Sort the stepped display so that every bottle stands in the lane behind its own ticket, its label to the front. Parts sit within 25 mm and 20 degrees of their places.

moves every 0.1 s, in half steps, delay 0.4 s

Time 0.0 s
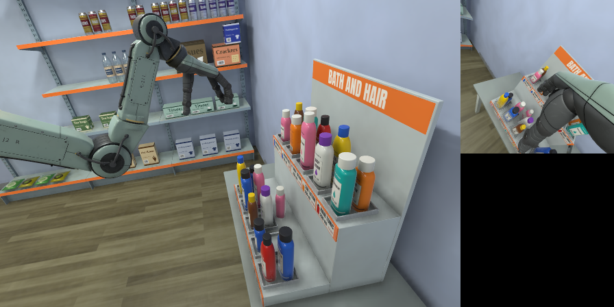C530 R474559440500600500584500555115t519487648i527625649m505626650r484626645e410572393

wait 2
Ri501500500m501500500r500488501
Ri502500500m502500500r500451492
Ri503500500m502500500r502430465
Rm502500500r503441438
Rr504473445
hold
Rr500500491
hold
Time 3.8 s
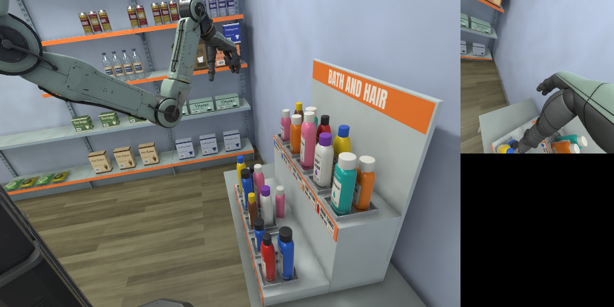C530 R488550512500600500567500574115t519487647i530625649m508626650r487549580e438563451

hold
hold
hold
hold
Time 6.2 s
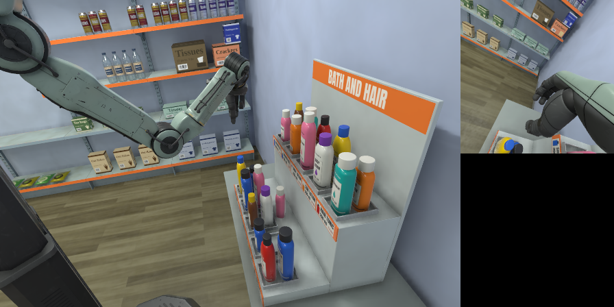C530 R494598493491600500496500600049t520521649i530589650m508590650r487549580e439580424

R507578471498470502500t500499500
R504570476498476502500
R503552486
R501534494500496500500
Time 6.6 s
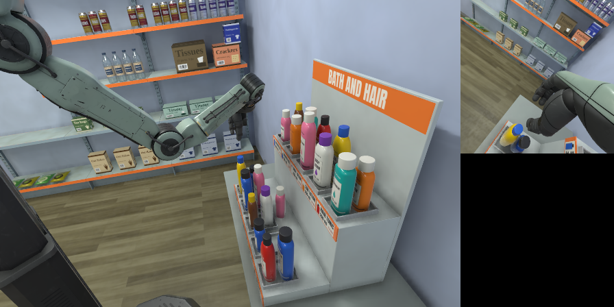C530 R495615485488599497469499595045t519524649i531588650m508588650r487548580e442578422

R500516498
hold
hold
hold
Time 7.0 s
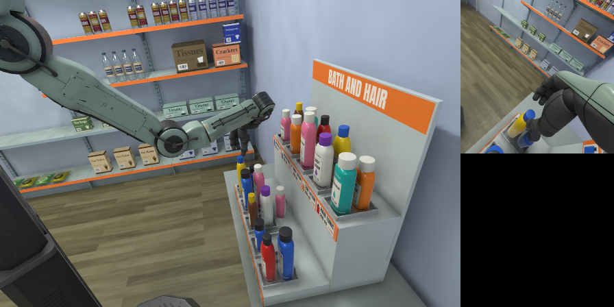C530 R496628481487599494456499590046t519524649i530589650m508588650r487548580e444577422

R498514502t500502500i500499500m500498500
R498526504t500505500i500496500m500495500
R500530502t500508500i500492500m500492500
R500528500t500510500i500490500m500490500
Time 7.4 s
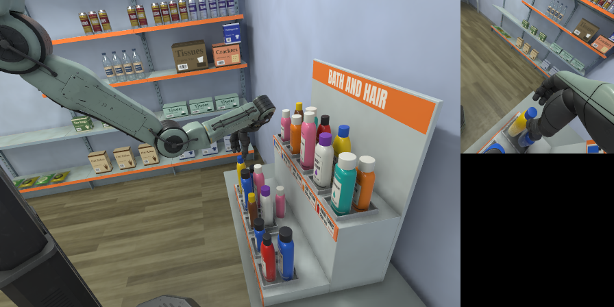C530 R496630481487599494456499590046t519524649i530589650m508588650r487548580e444577422

R500520500t500511500i500489500m500489500
R500512500t500510500i500489500m500489500
Rt500502500i500496500m500495500
Rt500505498m500497498
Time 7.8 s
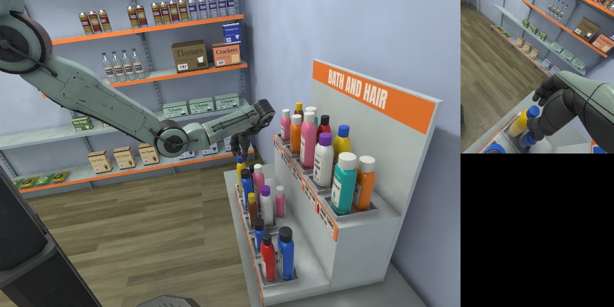C530 R496635481487599494456500590034t520530649i531583650m508582650r487548580e444577422

Rt502520493i499493497m500491495r500500497
Rt503533487i498486494m499485492r500500496
Rt504536485i497483493m499482491
Ri497483494m499482492r500500496
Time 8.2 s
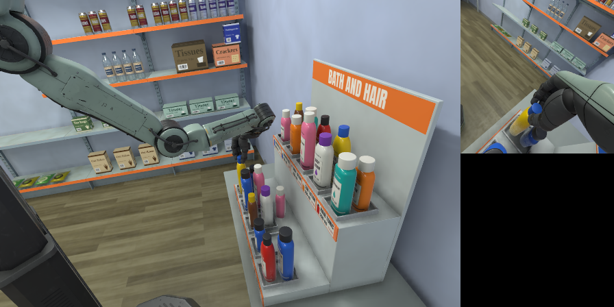C530 R496637481487599494456499590021t520534649i531575650m508574651r487548580e444577422

R500498500
R500490500r500500497
R500480500t503534486m499481491r500501497
R498462500498502500500
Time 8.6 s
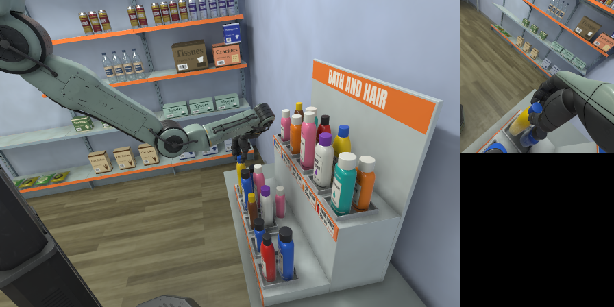C530 R496637481487599494456499590017t520538648i531574649m508574650r487548576e444577422

R496446498498506500500r500501497
R493436491500516500500
R491432487502526500500r500501497
R491434485500532502500
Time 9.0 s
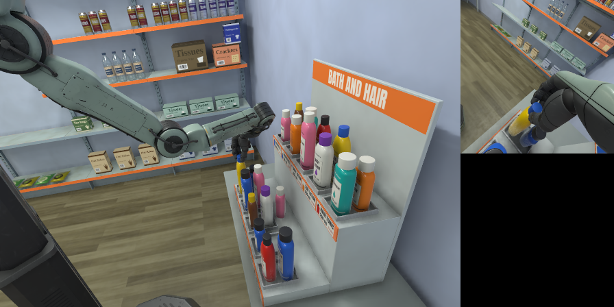C530 R496634481487599494456500590017t520538648i531575650m508575650r487549572e444577422

R494436483500534502500
R496440481500536502500r499501499
R498442482500538502500
R498444484502536500500
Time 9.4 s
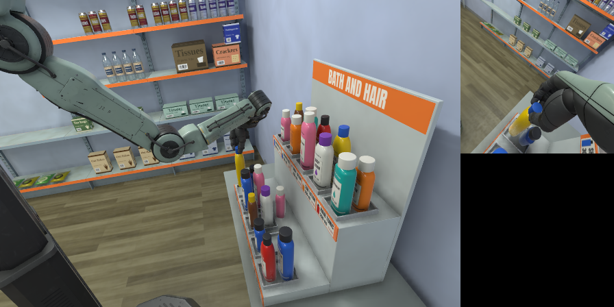C530 R495621479487599496470500595017t520538648i531575650m508575650r487550569e439582418

R496448481502536500500
R498448480500536502500
R498450478500536502500
R500452476500536500500
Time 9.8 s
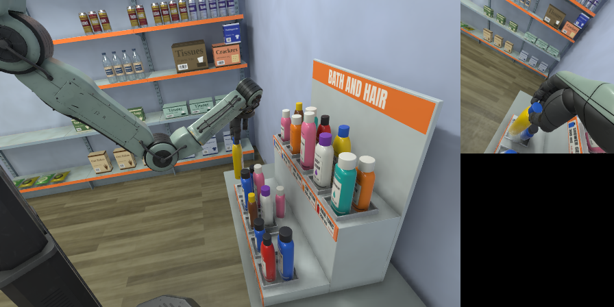C530 R494607476486599500498499600017t520538648i531575650m508575650r486551567e434586414

R501454474500536500500
R501456472500536502500
R503458470500538502500
R505464466500538500500
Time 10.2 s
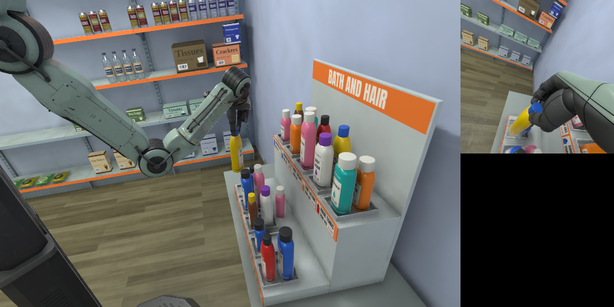C530 R494596471486599505526498597017t520538648i531575650m508575650r486551567e431588411

R506470462500536500500
R508478459498536500500
R510484457498536500500
R513490453498536500500
